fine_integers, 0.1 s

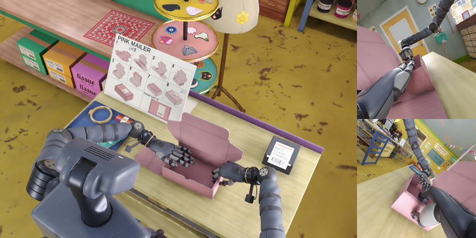R 530 -121 903, -3 34 -94, -11 93 34, 5, tips 16 40 123, 23 59 124, 7 59 124, -10 43 57, -22 42 51. L 496 82 860, -11 -53 -84, -19 84 -51, 27, tips 50 -106 73, 27 -143 97, 4 -153 102, -18 -145 98, -41 -126 78. Base. Camera -199 -405 2190, 54 35 -76, 56 -83 1
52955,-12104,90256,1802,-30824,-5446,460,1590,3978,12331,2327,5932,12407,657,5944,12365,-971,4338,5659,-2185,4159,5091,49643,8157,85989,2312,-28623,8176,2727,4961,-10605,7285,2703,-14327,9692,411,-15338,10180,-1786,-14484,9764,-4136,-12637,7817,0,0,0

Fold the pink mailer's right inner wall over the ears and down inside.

52950,-12015,88330,1650,-30864,-4963,0,1786,7261,10537,2125,4638,11909,496,4640,11766,-979,4259,5646,-2154,4163,5085,49450,8321,84582,2399,-28405,8005,2867,5078,-10487,7431,2710,-14329,9687,412,-15352,10165,-1808,-14440,9778,-4236,-12337,8117,1,0,6
